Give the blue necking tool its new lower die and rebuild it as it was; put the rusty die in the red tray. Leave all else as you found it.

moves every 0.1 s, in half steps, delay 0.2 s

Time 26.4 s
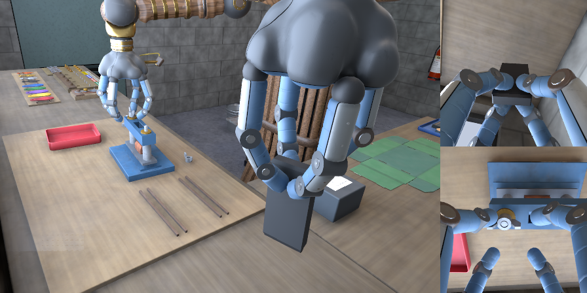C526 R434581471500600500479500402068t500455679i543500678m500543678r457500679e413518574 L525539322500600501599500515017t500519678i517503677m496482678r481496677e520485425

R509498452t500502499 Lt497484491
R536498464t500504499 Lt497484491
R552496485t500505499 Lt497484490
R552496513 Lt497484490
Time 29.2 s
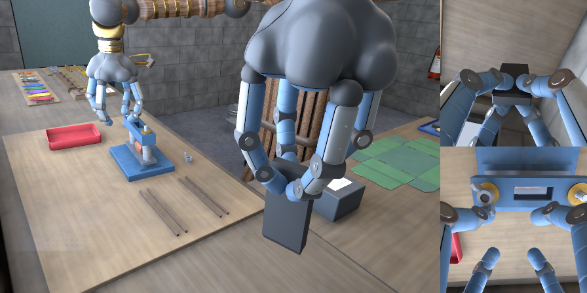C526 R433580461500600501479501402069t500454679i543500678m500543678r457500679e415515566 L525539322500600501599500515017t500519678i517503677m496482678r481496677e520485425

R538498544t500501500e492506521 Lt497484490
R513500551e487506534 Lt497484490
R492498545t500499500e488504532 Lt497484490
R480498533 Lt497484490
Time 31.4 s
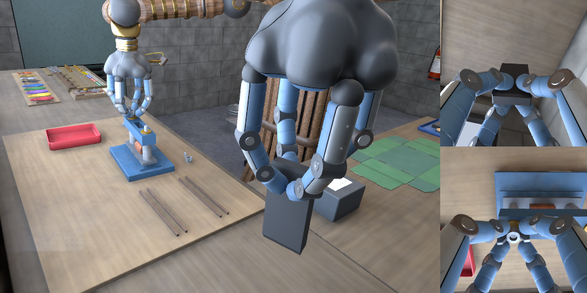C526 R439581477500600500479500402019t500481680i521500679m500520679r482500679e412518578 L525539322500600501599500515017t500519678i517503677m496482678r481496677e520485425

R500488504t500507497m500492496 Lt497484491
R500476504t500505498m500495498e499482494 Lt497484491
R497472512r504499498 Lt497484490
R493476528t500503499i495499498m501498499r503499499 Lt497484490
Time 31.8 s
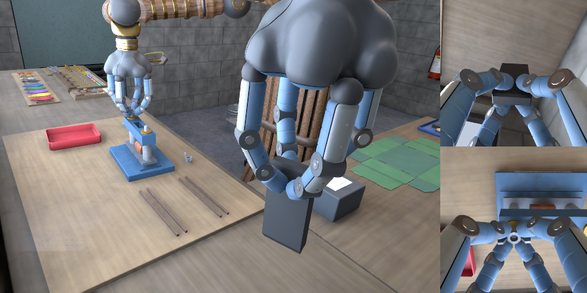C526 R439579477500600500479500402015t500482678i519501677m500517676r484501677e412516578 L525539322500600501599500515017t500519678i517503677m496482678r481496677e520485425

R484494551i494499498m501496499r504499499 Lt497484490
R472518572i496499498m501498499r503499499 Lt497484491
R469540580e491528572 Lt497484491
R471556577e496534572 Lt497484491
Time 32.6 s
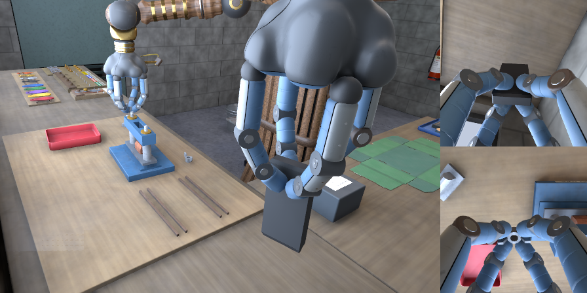C526 R430591500500600500479500402015t500482678i519500678m500517677r484500677e409525604 L525539322500600501599500515017t500519678i517503677m496482678r481496677e520485425

R498582510t500505497i493500497m501495498r506499497e511544504 Lt497484491
R498562505e510536498 Lt497484491
R500540504i493499497e506522495 Lt497484490
R502526504 Lt497484490
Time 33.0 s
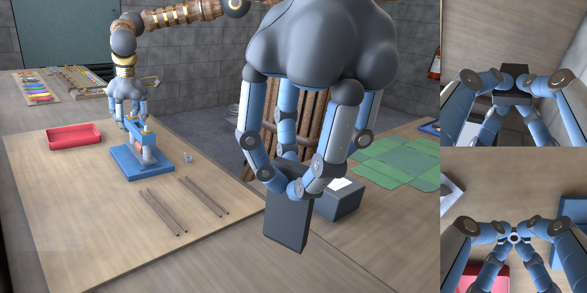C526 R429610503500600500479500402015t500482678i519501678m500517677r484500677e412535607 L525539322500600501599500515017t500519678i517503677m496482678r481496677e520485425

R502514504t500504498i494499497m500496498r504499498 Lt497484490
Rt500503499i496500498m500498499r502499499 Lt497484490
Ri495499497m500497498r503499498 Lt497484491
Ri494499497m501496498r504499498 Lt497484491
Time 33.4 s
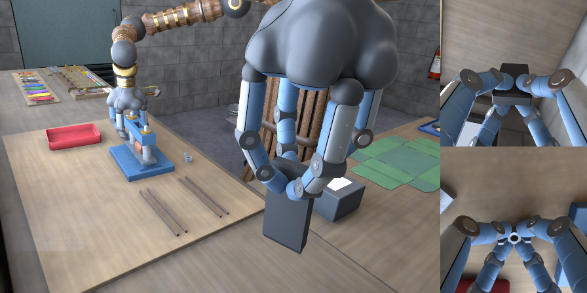C526 R429615504500600500479500402014t500483678i519500678m500517677r484500677e412536607 L525539322500600501599500515017t500519678i517503677m496482678r481496677e520485425

Rt500503498 Lt497484490
Rt500501499i497500499m500498499r502500499 Lt497484490
R501500502t500499500i501500500m500501500r499500500 Lt497484490
R502498504 Lt497484490
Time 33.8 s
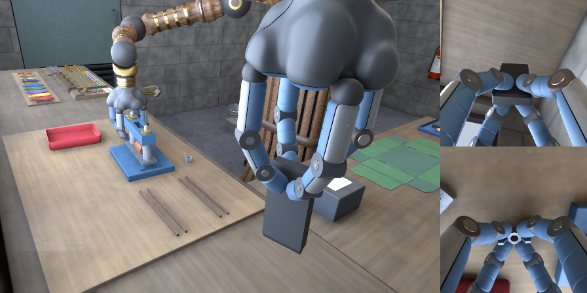C526 R429615504500600500479500402015t500483678i519501678m500517677r484500677e412536607 L525539322500600501599500515017t500519678i517503677m496482678r481496677e520485425

R500498504t500498500i502500500m500502500r498500500 Lt497484491
R500486504t500497500i503500500m500503500r497500500 Lt497484491
R501470502t500495500i504500500m500504500r496500500 Lt497484490
R501444502t500490501i510500501m500511501r489500501 Lt497484490
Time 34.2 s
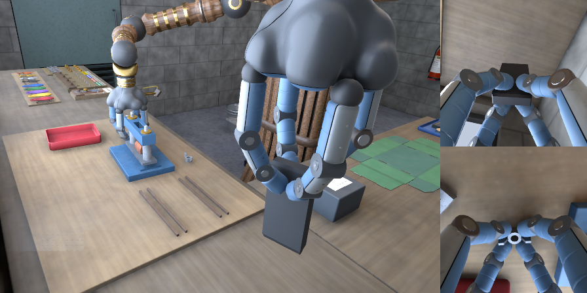C526 R429615504500600500479500402018t500481678i520501678m500519677r482501677e412536607 L525539322500600501599500515017t500519678i517503677m496482678r481496677e520485425

R502420504t500485501i515500501m500516501r484500501e490458492 Lt497484490
R502402499500496500500t500482501i519499501m500520502r480499502e487446486 Lt497484490
R506398493500488500500t500481500i520499500m500520501r479499501e488444479 Lt497484490
R511408482500478500500t500482500i520500500m500520501r480500501e492452464 Lt497484491
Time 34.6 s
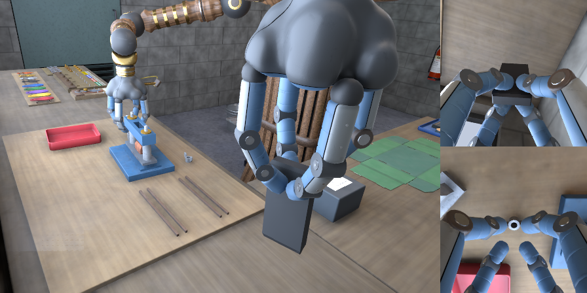C526 R429601504500600500479500402043t500468679i532501678m500531678r470501678e410527607 L525539322500600501599500515017t500519678i517503677m496482678r481496677e520485425

R520420462502470499500t500482500i519500500m500519500r481500500e495454445 Lt497484491
R526438446502466499500t500482500i519500500m500519500r481500500e500462428 Lt497484491
R530456440500466500500t500482500i519500500m500519500r481500500e504470423 Lt497484490
R533470437500466500500t500483500i519500500m500519500r481500500 Lt497484490
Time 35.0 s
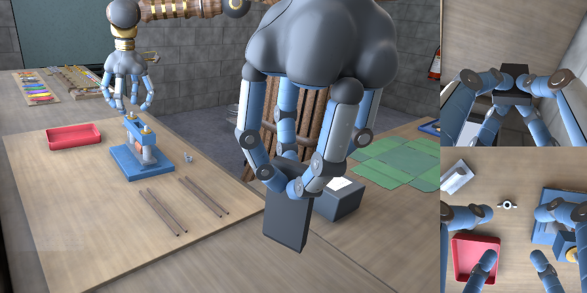C526 R432581497500600500497500400091t500445679i555500679m500555679r446500679e408517596 L525539322500600501599500515017t500519678i517503677m496482678r481496677e520485425

R533478438500466500500t500483500i519500500m500519500r481500500 Lt497484490
R532484439497466499500t500483500i519500500m500519500r481500500 Lt497484490
R531490437497466499500t500482500i518500500m500519500r481500500 Lt497484490
R533496437498466501500t500486500i518500500m500518500r482500500e521492426 Lt497484491
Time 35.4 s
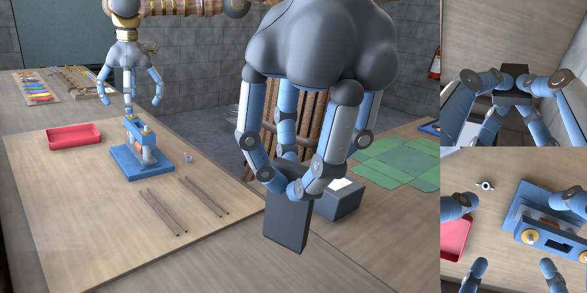C526 R439575482500600501524501403136t500422679i578500679m500578679r423500679e411513581 L525539322500600501599500515017t500519678i517503677m496482678r481496677e520485425

R533502438498466501500t500482500i518500500m500518500r482500500e524494427 Lt497484491
R527508453498472501500t500482499i517500499m500517499r482500499e521502444 Lt497484491
R515512471498480501500t500488500e515508465 Lt497484490
R508510488498490501500t500494500i505500500e508508483 Lt497483490
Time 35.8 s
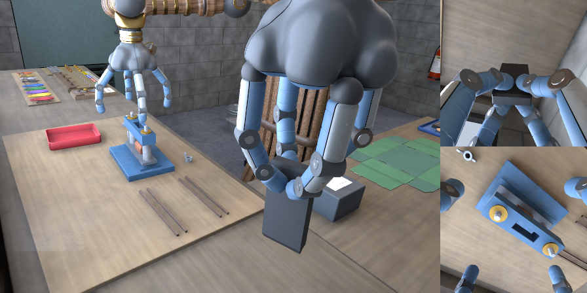C526 R446575468500600501548501412181t500400679i602500679m500601679r400500680e415512566 L525539322500600501599500515017t500519678i517503677m496482678r481496677e520485426

R504506498t500497500e504504489 Lt497483490
Rt500499500 Lt497484490
R501498502 Lt497484490
Lt497484490
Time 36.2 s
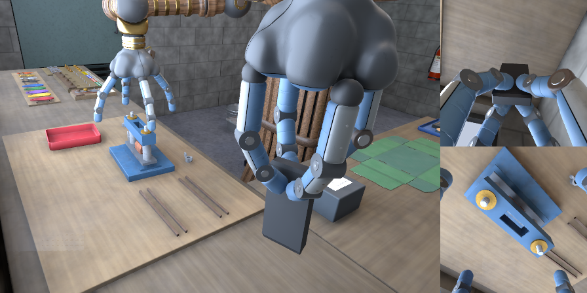C526 R447578465500600501554501416195t500390679i610500679m500609678r390500679e416512564 L525539322500600501599500515017t500519678i517503677m496482678r481496677e520485426

Lt497484490
Rt500502500i499500500m500498500r502500500 Lt497484490
R502510504t500507500i493500500m500492500r507500500 Lt497484491
R502526504t500512500i488500500m500487500r513500500 Lt497484491
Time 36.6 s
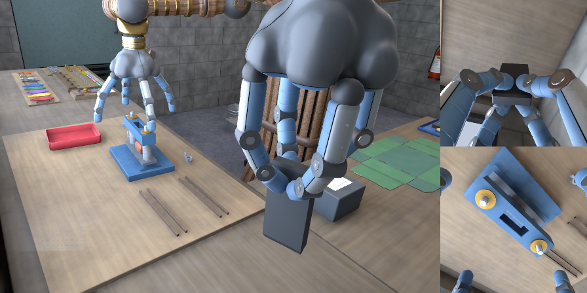C526 R447577464500600500554500416195t500390679i610500679m500609678r390500679e416512564 L525539322500600501599500515017t500519678i517503677m496482678r481496677e520485425

R503538503t500511500i489500500m500488500r512500500 Lt497484491
R503542503t500508500i489500500m500488500r512500500 Lt497484490
R502536504t500505500i489500500m500488500r512500500 Lt497483490
R502524504t500505500i489500500m500488500r512500500 Lt497483490
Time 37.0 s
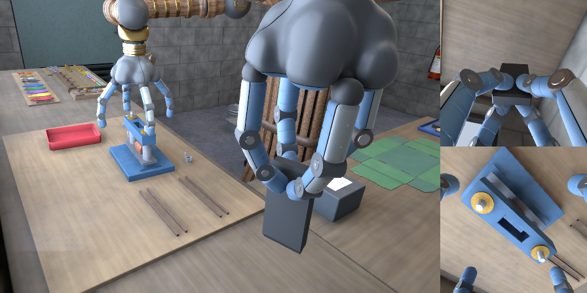C526 R447584464500600500554500416173t500403679i597500679m500596679r404500679e416517564 L525539322500600501599500515017t500519678i517503677m496482678r481496677e520485425

R500512504497500499500t500506500i489500500m500488500r512500500 Lt497484490
Rt500503500i489500500m500501501r512500500 Lt497484490
Rt500495500i489500500r512500500 Lt497484490
Ri489500500r512500500 Lt497484490
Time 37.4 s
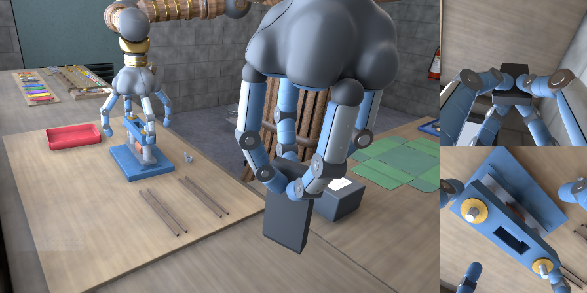C526 R448589464500600499554499416160t500408679i584500679m500588678r418500679e416520565 L525539322500600501599500515017t500519678i517503677m496482678r481496677e520485425

R502500504i489500500r512500500 Lt497484490
Ri488500500m500501500r512500500 Lt497484491
Ri488500500r512500500 Lt497484491
Ri488500500r512500500 Lt497484490m515520488
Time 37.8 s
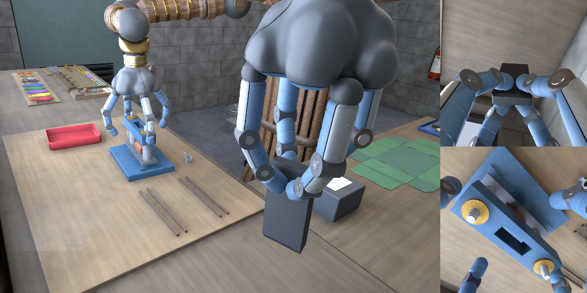C526 R447589464500600499554499416168t500403679i571500679m500590679r433500679e416520565 L525539322500600501599500515017t500519678i517503677m496482678r481496677e520485425

Ri488500500r512500500 Lt497484490
Ri487500500r512500500 Lt497483490
Ri487500500r512500500 Lt497484490
Ri487500500r512500500 Lt497484490
